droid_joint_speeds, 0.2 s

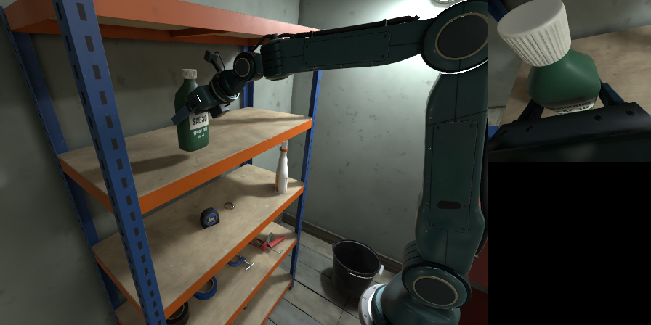R joints -4 7 95 -2 22 0, 565 48 461, 82 9 -56, 11 -99 0, 85. Camera 78 428 602, 57 -71 -42, -78 -63 0

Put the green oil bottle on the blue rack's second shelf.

[-0.03, 0.60, -0.80, 0.10, 0.19, -0.02, 0.32]
